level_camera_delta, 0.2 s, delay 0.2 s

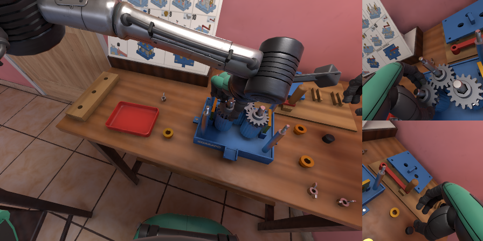R 382 272 233, 0 100 0, 7 0 100, 18, tips 15 30 124, 24 64 125, 6 63 125, -10 40 66, -21 39 60. L 120 325 273, -1 100 1, 5 1 -100, 44, tips 15 -16 124, 24 -75 125, 6 -76 125, -10 -42 56, -22 -42 50. Base. Head 6 46. Camera 1264, -1 81 58, 100 2 0

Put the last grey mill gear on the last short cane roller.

R500500500t500500500i499499500m500500500l500500499 L500503499500500500485t501486498i499507499m500506499r500501501l500500500 B500500500
